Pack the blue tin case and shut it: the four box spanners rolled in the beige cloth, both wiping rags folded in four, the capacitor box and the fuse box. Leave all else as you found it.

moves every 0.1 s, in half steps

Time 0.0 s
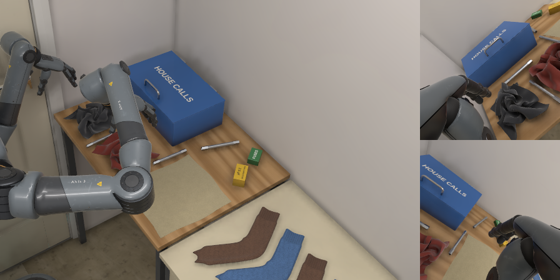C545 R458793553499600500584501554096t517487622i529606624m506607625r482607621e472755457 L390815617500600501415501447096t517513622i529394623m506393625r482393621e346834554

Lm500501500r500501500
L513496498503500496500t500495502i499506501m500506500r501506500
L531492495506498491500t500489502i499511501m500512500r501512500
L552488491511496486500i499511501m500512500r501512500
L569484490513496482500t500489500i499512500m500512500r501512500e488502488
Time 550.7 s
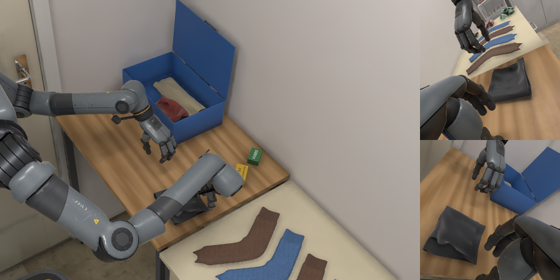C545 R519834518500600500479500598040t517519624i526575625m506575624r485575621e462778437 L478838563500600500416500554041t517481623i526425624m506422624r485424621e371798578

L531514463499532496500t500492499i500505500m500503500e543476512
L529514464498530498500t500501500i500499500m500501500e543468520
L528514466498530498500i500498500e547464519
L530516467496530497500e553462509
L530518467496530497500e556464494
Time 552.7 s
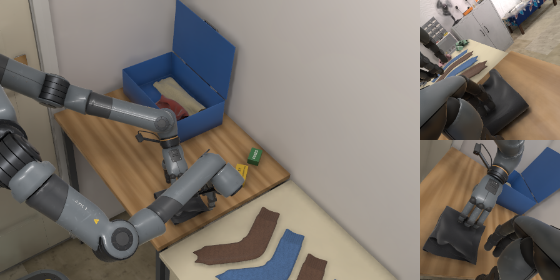C545 R519834518500600500479500598040t517519624i526575625m506575624r485575621e462778437 L492855547501600497456504590041t517482623i526424624m506424624r485424621e399781571

L500516498
L500512500
L500508500498500500500
L500506500
hold
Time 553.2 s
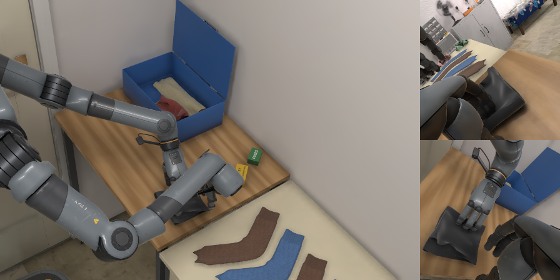C545 R519833518500600500479500598040t517519624i526575625m506575624r485575621e462777437 L492857547502600496456504590042t517482623i526424624m506424624r485424621e401780569

Lt499500500
hold
L500504500t499497500i500502500m500502500r500503500
L500504498t499495500i500504500m500504500r500505500
L501504496498500498500m500504500
L503504494t500495500i500504500m500504500r500505500
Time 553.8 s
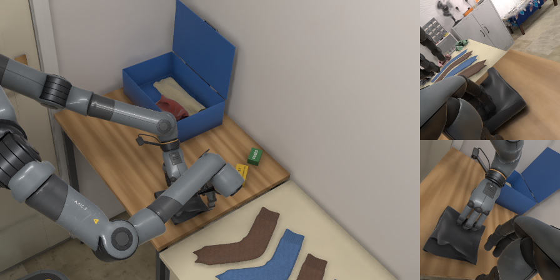C545 R519833518500600500478500598040t517519624i526575625m506575624r485575621e462778437 L492857546502600496456505590036t516481623i526427624m506428624r485428621e401780569

L503506496498500500500t500496500i500504500m500504500r500505500
L501506494496500499500t500496500i500504500m500504500r500505500
L501506494t500495500i500504500m500504500r500505500
L501506494t500494500i500504500m500504500r500505500
L503506492496500499500i500504500m500504500r500505500
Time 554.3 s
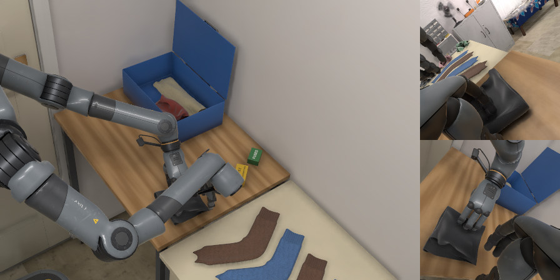C545 R519833518500600500478500598040t517519624i526575625m506575624r485575621e462778437 L493857545503600495456506590029t516479624i525433624m506434624r486436621e402779568

L501506492t500494499i500504500m500504500r500505500
L501506492496500497500t500493499i500504500m500504500r500505500
L501506492496500497500i500504500m500504500r500505500e501498506
L501506494t501495500i500504500m500504500r500505500e503494507
L501506494496500499500t501495500i500504500m500504500r500505500
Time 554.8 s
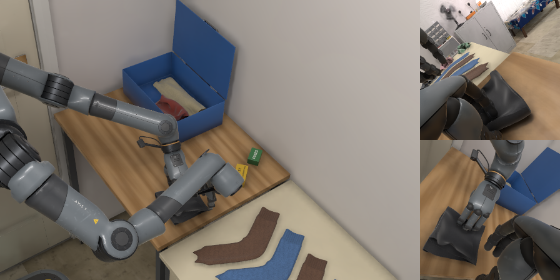C545 R519833518500600500479500598040t517519624i526575625m506575624r485575621e462778437 L494857544504600493456508589019t516475623i525439624m506439624r487443621e403778568

L501506494t501495500i500504500m500504500r500505500
L501506492496500499500t501494500i500504500m500504500r501506500
L501506492t500493500i500505500m500504500r501506500
L501506494t500493500i500505500m500505500r500505500
Lt500492500i500505500m500505500
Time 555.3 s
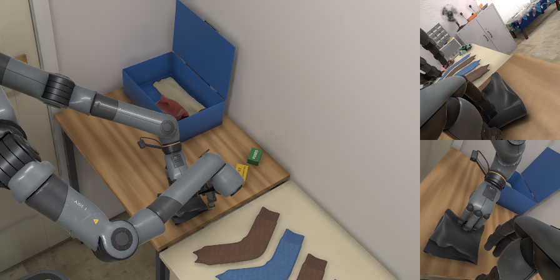C545 R519833518500600500479500598040t517519624i526575625m506575624r485575621e462778437 L495857543504600491456510589010t517471624i524445625m506444625r487450622e404777567

Lt500492499i499505500m500505500
Lt500496499i499506499m500506500
Lt500493498i500503499m500501499
Lt501484496i500506497m500503498
L495502503498500500500t502473491i499510495m500506496
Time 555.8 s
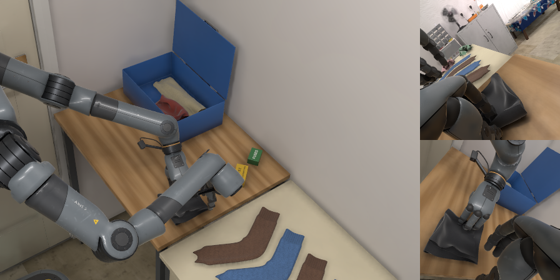C545 R519833518500600500479500598040t517519624i526575625m506575624r485575621e462778437 L495857542505599491456511589003t517468624i524448625m506447625r487452621e404777567

L497494504t503466486i499516492m500509495
L498486502496500499500m500509496
L498478502496500497500
L500476502496500497500t504470487e485506526
L500476500494498499500e490502523
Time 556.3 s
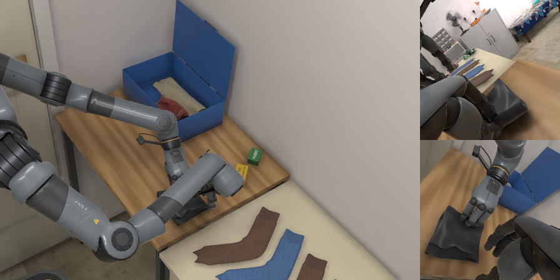C545 R519834518500600500479500598040t517519624i526575625m506575624r485575621e462778437 L495852542507599487456514589001t517465624i524448625m506447625r487451622e400780572

L500474500494498497500e489504518
L500474500494498497500i499517492m500510495e487506514
L500476498494498497500
L500478500
L500480498496500499500
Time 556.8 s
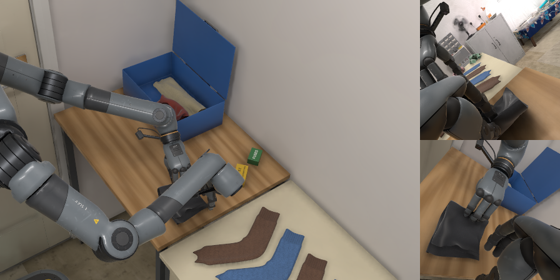C545 R519834518500600500478500598040t517519624i526575625m506575624r485575621e462778437 L495845542509598483455519587001t517465624i524448625m506447625r487451622e397781576

L500486498496500499500
L500494500
hold
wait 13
L500496500
L500484500498498498500
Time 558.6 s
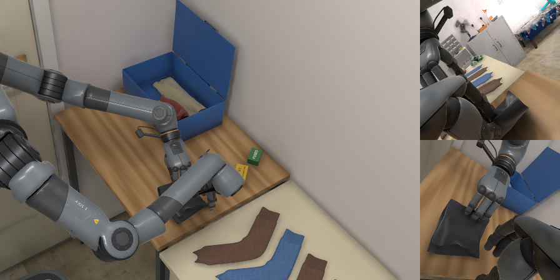C545 R519834518500600500479500598040t517519624i526575625m506575624r485575621e462778437 L495844542509598482455520587001t517465624i524448625m506447625r487451622e396781577

L498468500
L498452502498496500500
L498440502496494499500
L495436503496494499500
L495438507496492497500
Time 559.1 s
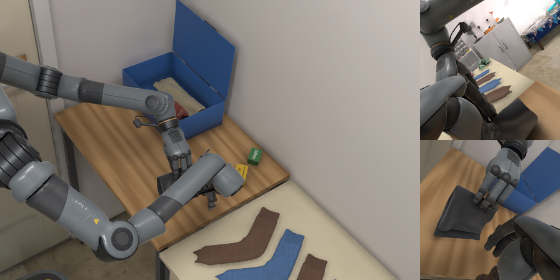C545 R519834518500600500479500598040t517519624i526575625m506575624r485575621e462778437 L494831542511597480452523585001t516465624i524448625m506447625r487451622e392782582

L492450511498484498500
L487462514498474500500
L484470520498470500500
L484474522498470498500
L484478522498470498500
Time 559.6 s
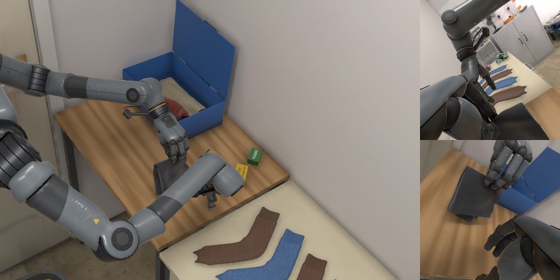C545 R519834518500600500478500598040t517519624i526575625m506575624r485575621e462778437 L491820546518597482434526571001t516465624i524448625m506447625r487451622e381786588

L484478522498470500500
L486478522498470500500
L484478524500470498500
L484478524500470498500
L484476522498470498500
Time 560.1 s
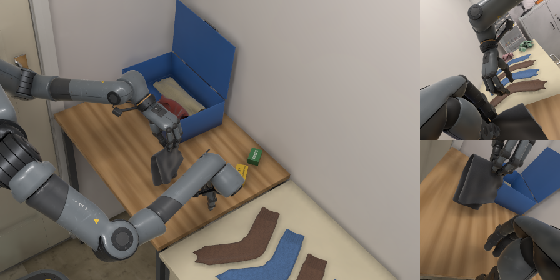C545 R519834518500600500479500598040t517519624i526575625m506575624r485575621e462778437 L487813553524596486417528549001t516465624i524448625m506447625r487451622e371792589

L484478524498468498500t505470487
L483480525500468500500r500502499
L483484525500470500500
L483488527500470498500
L480490531500470498500
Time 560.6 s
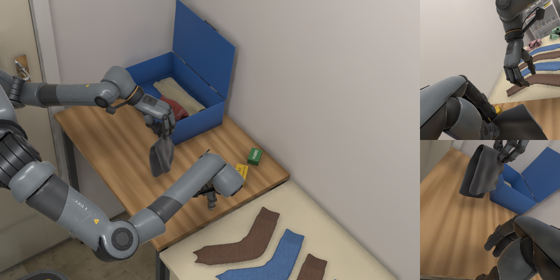C545 R519834518500600500479500598040t517519624i526575625m506575624r485575621e462778437 L483808560529595493407530522001t515465624i524448625m506447625r487451622e363797585

L480492531502470500500
L482494533502470500500
L482494533500468498500
L480494533502468498500
L480492533502470500500
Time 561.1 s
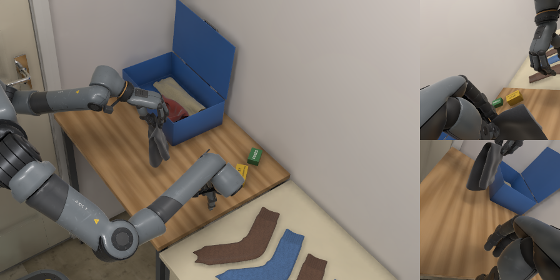C545 R519834518500600500479500598040t517519624i526575625m506575624r485575621e462778437 L479806568531595501405531497001t515465624i524448625m506447625r487451622e357801578

L482492533500470500500
L482492531500470498500
L482494531502468500500
L482494533502468500500
L482494533502470500500
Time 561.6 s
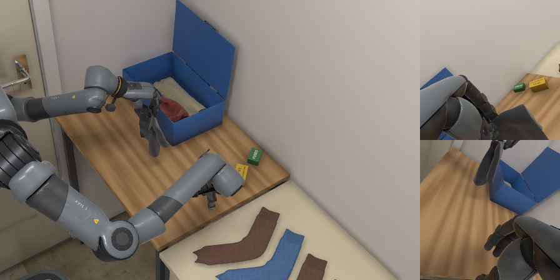C545 R519834518500600500479500598040t517519624i526575625m506575624r485575621e462778437 L474804578530595511410532470001t515465624i524448625m506447625r487451622e355804572

L482492533502470498500
L482492533500470498500
L482494533500468500500e505502493
L482494531502468500500e506498509
L482492531502470500500e505494519
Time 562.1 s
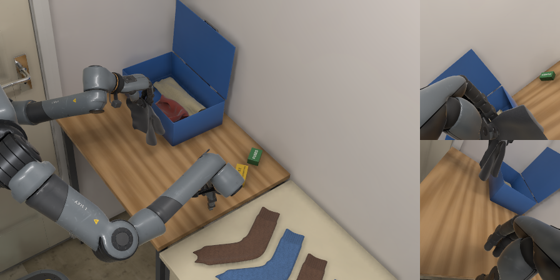C545 R519834518500600500479500598040t517519624i526575625m506575624r485575621e462778437 L468802588526594520425533443001t514465624i524449625m506447625r487451622e356805570

L482492533500470498500e508494512
L484492534500470498500
L485494528500474500500
L491496519502482500500
L494498509502490500500
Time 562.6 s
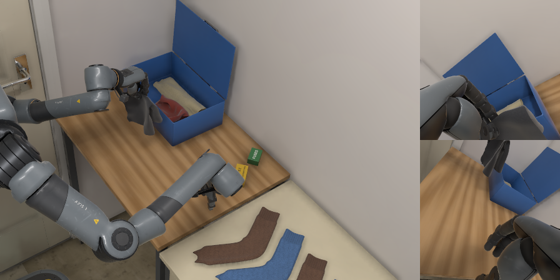C545 R519834518500600500479500598040t517519624i526575625m506575624r485575621e462778437 L464800596522594527441534427001t514465623i524449624m506447625r487451622e358804571

hold
hold
hold
B503500500
B514500500
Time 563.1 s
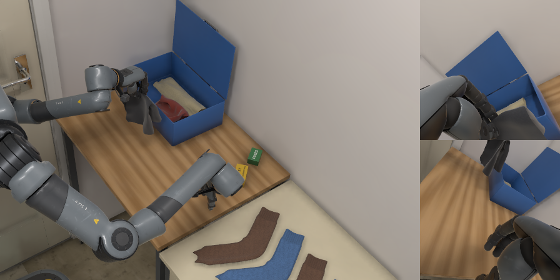C545 R519833518500600500479500598040t517519624i526575625m506575624r485575621e462778438 L464800597521594527443534426001t514465623i524449624m506447625r487451622e359804571

B529500500
B542500501
B549500501
B549500501
B541500501
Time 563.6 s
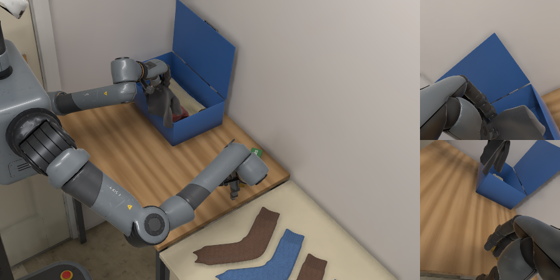C545 R539834531499600500478500598040t517519624i526575625m506575624r485575621e481778450 L483801610521594527442534426001t514465623i524449624m506447625r487451622e377804583

B529500501
B513500500
hold
hold
hold
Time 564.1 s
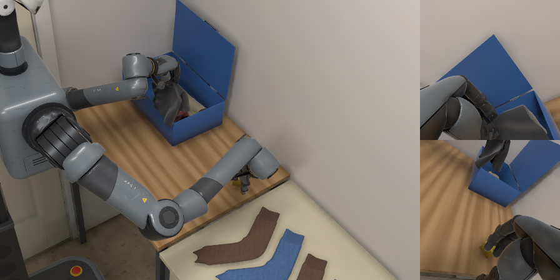C545 R544834535500600500478500598040t517519624i526575625m506575624r485575621e487778454 L488800613521594527443534426001t514465623i524449624m506447625r487451622e383804587

hold
hold
hold
hold
hold
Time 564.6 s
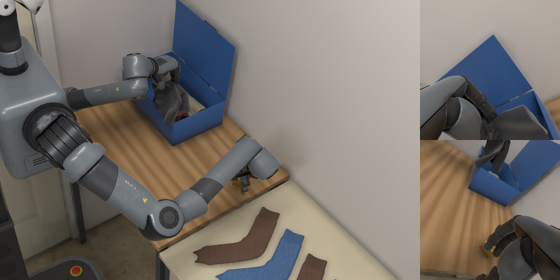C545 R544834535500600500478500598040t517519624i526575625m506575624r485575621e487778454 L488800613521594527443534426001t514465623i524449624m506447625r487451622e383804587

hold
hold
hold
hold
hold
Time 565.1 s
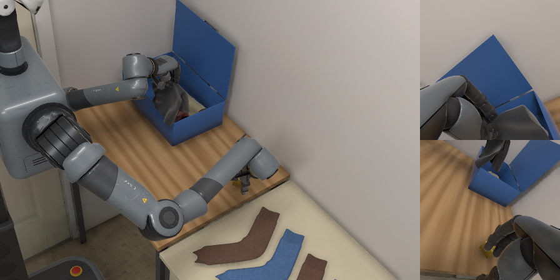C545 R544834535500600500478500598040t517519624i526575625m506575624r485575621e487778454 L488800613521594527443534426001t514465623i524449624m506447625r487451622e383804587

hold
hold
L498500510500494500500e503498507
L496500522498486498500e506494513
L494500532496480497500e510494512
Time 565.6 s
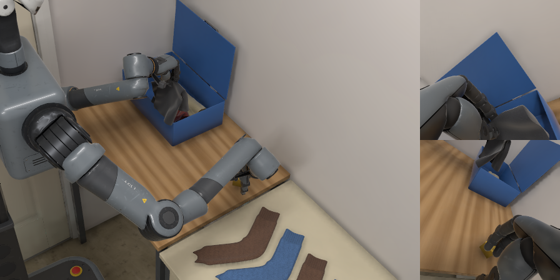C545 R544834535500600500478500598040t517519624i526575625m506575624r485575621e487778454 L488800615520594528445534424001t514465623i524449624m506447625r487451622e384804588

L493500539496476497500e514492515
L493500541498472498500e516492513
L492500543498472498500
L492500543496472497500
L493498541496474497500
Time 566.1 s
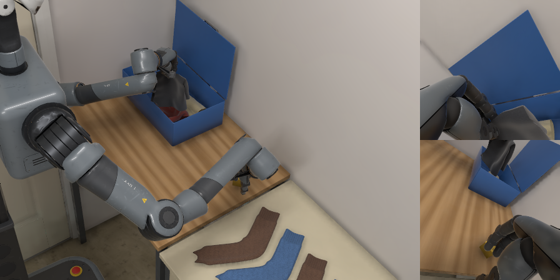C545 R544834535500600500478500598040t517519624i526575625m506575624r485575621e487778454 L486800627515594529469533411000t514465623i524449624m506447625r487451622e389802590

L493500541498474498500e520490514
L493502541498472498500e519486520
L492500543497472495500e519486522
L491500541497474495500e516488515
L485504538498474498500e513492506
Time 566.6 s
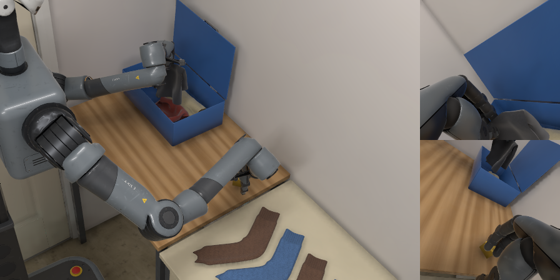C545 R544834535500600500478500598040t517519624i526575625m506575624r485575621e487778454 L484800638511595530491531405000t514465623i524449624m506447625r487451622e394799594

L480506533501472496500e512494502
L479510529501472496500
L477512528499474496500
L477510528499474496500
L476510530499472496500
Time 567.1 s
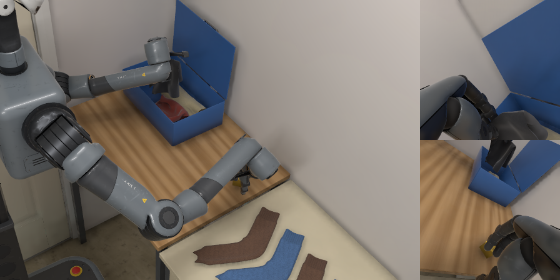C545 R544834535500600500478500598040t517519624i526575625m506575624r485575621e487778454 L478803648507595531519530406000t513465623i524449624m506447625r487451622e396798594

L476510530501472496500
L475512528501474496500
L475514528499474496500i499517493
L474518530499474496500
L474524534498476500500
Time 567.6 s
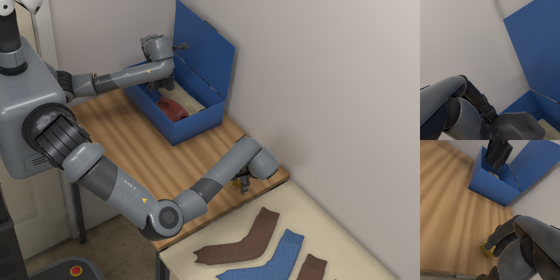C545 R544834535500600500478500598040t517519624i526575625m506575624r485575621e487778454 L471807656503595532543527414000t513465623i524450625m506447625r487451622e398797594

L471532538497480504500t507469487
L471536539497484506500
L471536538499486504500
L474530530499488504500
L480524521497490504500
